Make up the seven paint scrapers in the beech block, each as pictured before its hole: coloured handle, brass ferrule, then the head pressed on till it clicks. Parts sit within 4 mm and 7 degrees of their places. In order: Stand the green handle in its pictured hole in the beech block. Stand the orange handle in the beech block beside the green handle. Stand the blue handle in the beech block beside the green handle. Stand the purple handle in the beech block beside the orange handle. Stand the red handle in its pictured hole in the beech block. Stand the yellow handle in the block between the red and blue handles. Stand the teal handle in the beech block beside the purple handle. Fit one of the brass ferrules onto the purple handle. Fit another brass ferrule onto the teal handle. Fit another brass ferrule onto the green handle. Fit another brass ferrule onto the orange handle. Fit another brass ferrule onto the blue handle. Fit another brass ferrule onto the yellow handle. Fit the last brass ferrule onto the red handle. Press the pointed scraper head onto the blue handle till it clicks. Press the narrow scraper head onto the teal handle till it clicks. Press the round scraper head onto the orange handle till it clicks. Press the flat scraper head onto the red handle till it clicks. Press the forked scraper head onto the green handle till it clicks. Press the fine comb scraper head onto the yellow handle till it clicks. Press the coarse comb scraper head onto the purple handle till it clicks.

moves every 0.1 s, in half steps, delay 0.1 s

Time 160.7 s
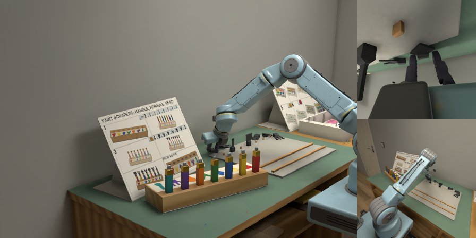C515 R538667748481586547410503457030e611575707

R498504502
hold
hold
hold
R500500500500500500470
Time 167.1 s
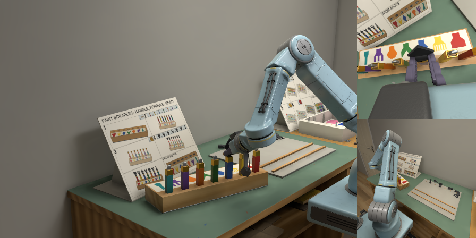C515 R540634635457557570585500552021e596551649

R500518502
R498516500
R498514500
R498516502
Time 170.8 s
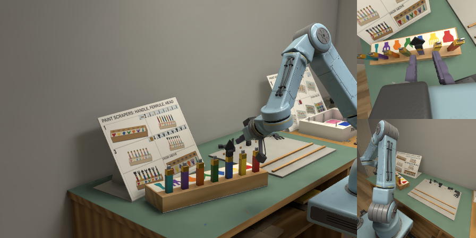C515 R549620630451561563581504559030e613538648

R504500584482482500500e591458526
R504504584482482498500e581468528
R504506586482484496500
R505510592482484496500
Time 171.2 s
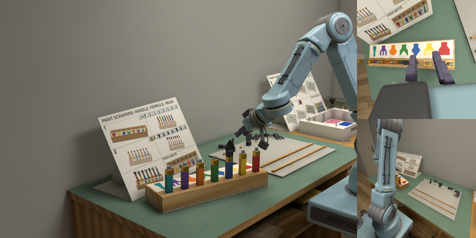C515 R550620649445569548573511568030e631531655

R505514596479484494500
R506516602479486492500
R505518612481488490500
R507520616483490490500
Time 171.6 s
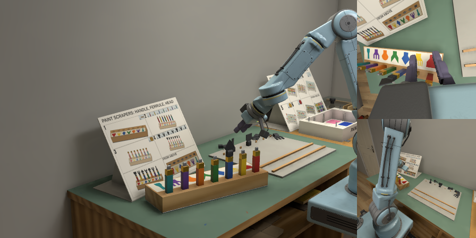C515 R552624672445578531566517573030e640531665

R507520612485492487500
R506520606487494485500e517536599
R508526608490496483500e517552615
R511534617492496479500e513562615
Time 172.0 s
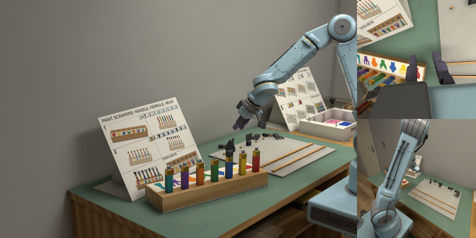C515 R554629696453586521565518574030e644538686

R509544620494496476500e500568602
R509552616496498474500e488568584
R510556610499500472500e476564567
R510558604504500474500e467560553
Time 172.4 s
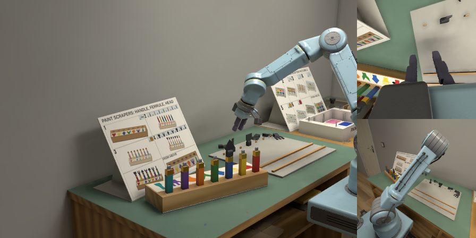C515 R556639722471594516567508574030e643553706

R504558580504500482500
R498560558503500490500
R491564535
R488564517502498498500
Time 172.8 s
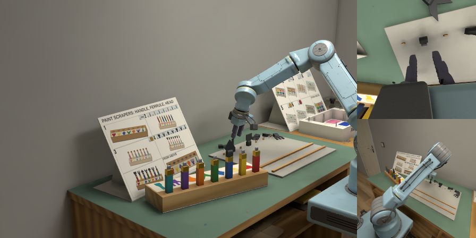C515 R557653736480596518567501574030e636564713

R489550509
R492532505
R496516502
hold
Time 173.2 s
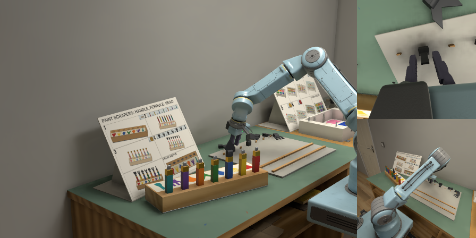C515 R555661737480596518566500575030e633569715

hold
hold
R500500500
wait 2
R501510506500504500500
R501520510500506500500e495518509
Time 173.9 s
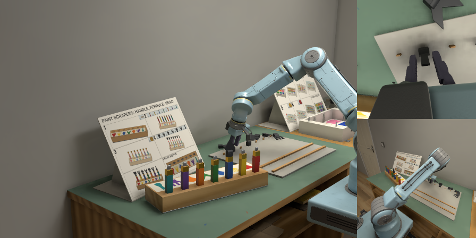C515 R555661737480596518567500574030e632569716

R499524508e495520511
R499520506500502500500
R498512502
hold
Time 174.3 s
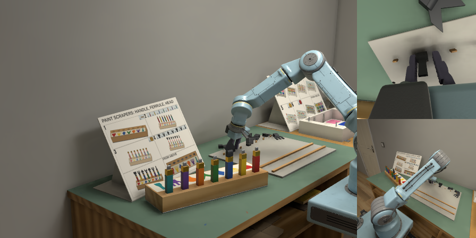C515 R554666739481596519569500572030e631573717

R500500502
hold
hold
hold
R500500500500500500470
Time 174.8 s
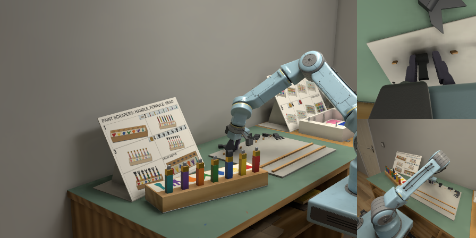C515 R554666739481596519569500572030e631573717

hold
hold
hold
hold
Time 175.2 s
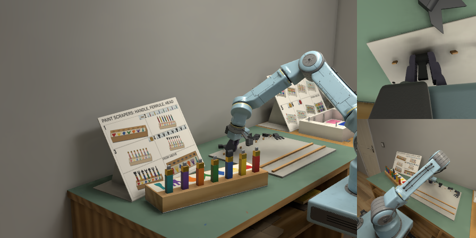C515 R554666739481596519569500572021e631573717

hold
R500490498
R500472498
R493458485
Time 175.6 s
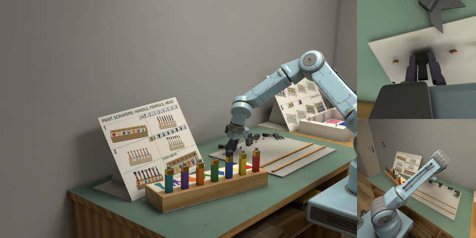C515 R554663739481596519569500572021e632571716

R482452463
R468458433
R459468411500504498500e464474461
R452474398500506498500e456478456
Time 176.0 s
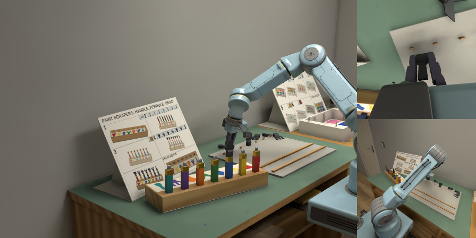C515 R548654726481596519570500572021e627564709

R449474390498506500500e451478450
R449474388500506500500e451480446
R450474392500508500500e449486447
R448474392500508500500
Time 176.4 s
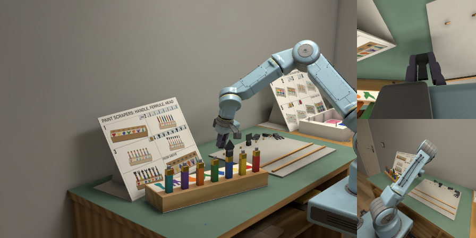C515 R536649702482596520574500568021e616560698

R450474392500506500500
R449476388498506500500
R449476390498506500500e448502443
R447474390500506500500e448508441
